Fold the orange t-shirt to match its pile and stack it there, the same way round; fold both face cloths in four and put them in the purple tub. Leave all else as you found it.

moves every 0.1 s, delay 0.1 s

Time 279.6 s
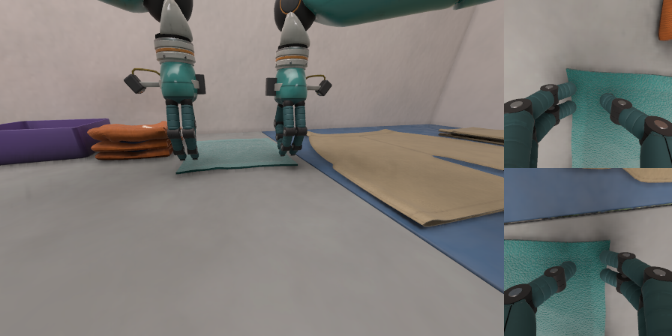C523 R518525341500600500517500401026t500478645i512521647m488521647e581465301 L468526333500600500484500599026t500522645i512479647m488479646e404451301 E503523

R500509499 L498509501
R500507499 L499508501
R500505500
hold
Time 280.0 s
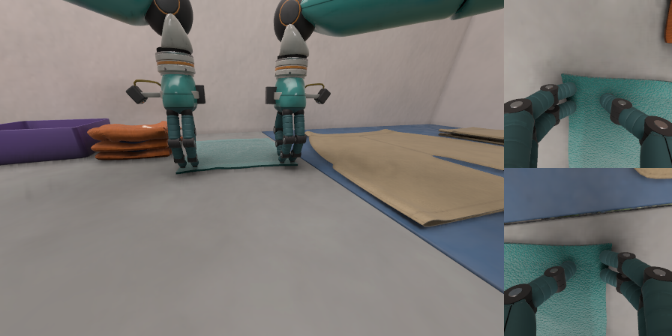C523 R518529341500600500517500401026t500478645i512521647m488521647e581467301 L467530334500600500484500599026t500522645i512479647m488479646e404453301 E503523

R500500500 L500500500
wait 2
R500501500 L500501500
R500502500 L500503500
L500503500
R500502500 L500503500
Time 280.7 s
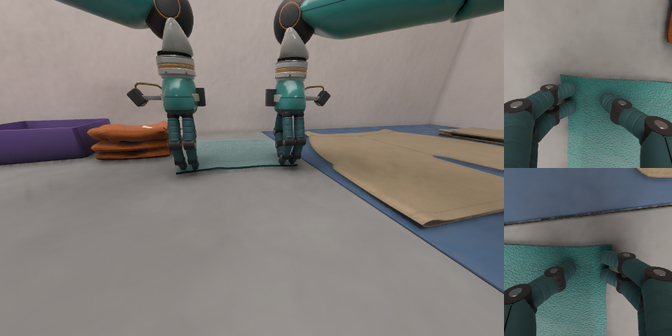C523 R518530341500600500517500401026t500478645i512521646m488521647e581468301 L467530334500600500484500599026t500522645i512479647m488479646e404454301 E503523

L500503500
R500502500
hold
Lt500500501
hold
Ri500501501m500501500 Lm500499501
Rt500504500i500497500m500496500 Lt500496500i500504500m500503500
R499502502i500496500 L500503502t500494500m500504500
R499503504t500505500i500495500m500495500 L500503504i500505500m500505500
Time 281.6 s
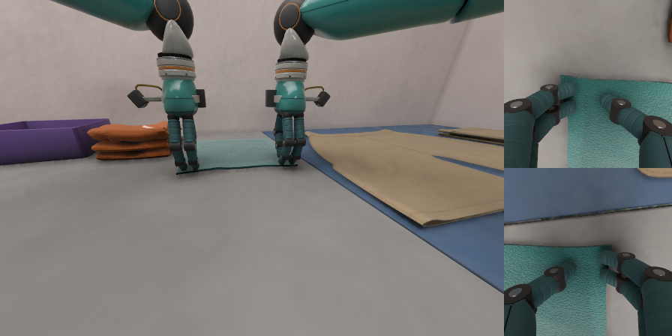C523 R518530341500600500517500401024t500479645i512520646m488520646e581468301 L467531334500600500484500599024t500521646i512480646m488480647e404454301 E503523

R499502505t500505500i500496500m500495500 L499502504t500494500i500504500m500504500
R498502505t500504500i500496500m500496500 L499502504t500495500i500504500m500504500
R498503505501500500500t500504500i500496500m500496500 L500503505t500495500i500504500m500504500
R499502505t500504500i500496500m500495500 L500503505t500495500i500504500m500504500
